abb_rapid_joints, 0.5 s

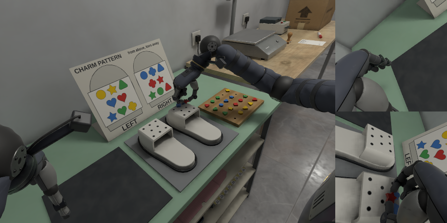R joints 63 30 -38 89 79 -89 -24, 582 -124 99, 1 3 -100, 38 92 3, 8, tips 18 30 107, 18 62 108, 6 45 65, -10 42 59, -22 41 53. L joints 94 80 -71 119 78 -82 40, 482 356 174, 0 0 -100, -100 -2 0, 96, tips 15 12 123, 21 -103 125, 4 -106 126, -13 -107 121, -28 -104 102. Torso joints 598. Camera 158 303 491, 64 -50 -58, -67 -74 -10
T_ROB_R: MoveAbsJ [62.7,30.5,-37.8,88.8,78.6,-88.5,-23.9], vmax, fine, tool0;
T_ROB_R: g_MoveTo 8.3;
T_ROB_R: Set_thumb [17.7,30.0,107.0];
T_ROB_R: Set_index [17.9,62.1,108.0];
T_ROB_R: Set_middle [6.3,44.6,65.5];
T_ROB_R: Set_ring [-10.4,41.5,58.5];
T_ROB_R: Set_little [-21.7,40.7,53.0];
T_ROB_L: MoveAbsJ [94.0,79.8,-70.6,118.8,78.4,-81.5,39.7], vmax, fine, tool0;
T_ROB_L: g_MoveTo 96.0;
T_ROB_L: Set_thumb [14.7,12.4,122.9];
T_ROB_L: Set_index [20.6,-103.3,125.0];
T_ROB_L: Set_middle [3.6,-106.4,125.9];
T_ROB_L: Set_ring [-12.7,-107.0,121.3];
T_ROB_L: Set_little [-27.9,-104.2,102.3];
Set_torso [597.7];

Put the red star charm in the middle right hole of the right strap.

T_ROB_R: MoveAbsJ [60.6,30.6,-38.2,88.3,78.5,-87.1,-26.9], vmax, fine, tool0;
T_ROB_R: g_MoveTo 4.5;
T_ROB_R: Set_thumb [17.6,31.7,106.1];
T_ROB_R: Set_index [18.3,58.2,106.4];
T_ROB_R: Set_middle [6.4,44.6,65.5];
T_ROB_R: Set_ring [-10.5,41.7,58.4];
T_ROB_R: Set_little [-21.4,40.7,52.9];
T_ROB_L: Set_thumb [14.5,11.7,122.6];
T_ROB_L: Set_index [20.7,-104.6,124.7];
T_ROB_L: Set_middle [3.7,-106.6,125.8];
T_ROB_L: Set_ring [-12.6,-107.2,121.2];
T_ROB_L: Set_little [-27.8,-104.3,102.2];
